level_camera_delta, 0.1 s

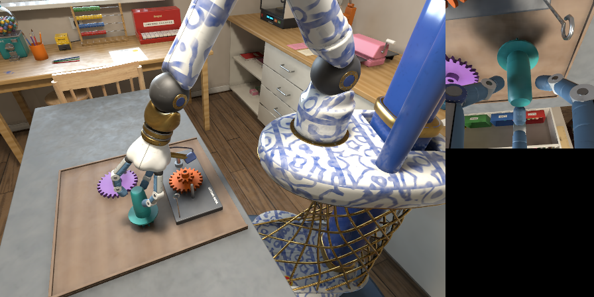R -192 459 408, -37 91 -17, -17 -24 -96, 46, tips 0 -31 146, 27 15 146, -26 15 146. Base. Camera 570, 0 63 78, 100 0 0

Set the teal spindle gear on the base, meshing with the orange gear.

R500522501500500500502t500499502i501501500m499501501 B500500500
